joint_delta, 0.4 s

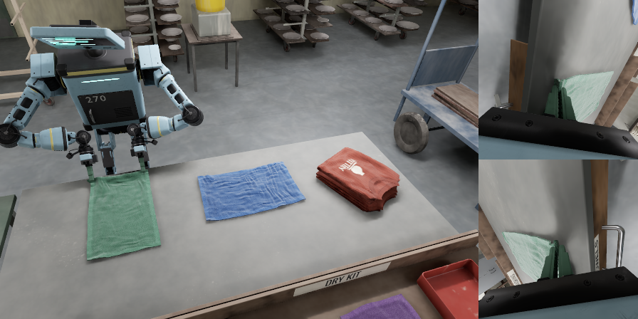R joints 79 37 -112 129 6 -85 15, 382 -129 832, 67 4 -75, -74 -3 -67, 5. L joints 76 34 -110 128 6 -93 18, 375 122 830, 67 2 -74, 74 3 67, 4. Torso joints 477. Base. Camera 1696 245 2004, -72 22 -66, 26 96 3

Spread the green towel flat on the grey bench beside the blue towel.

R507503508498529512492499 L506505512499533513490496 B500500500
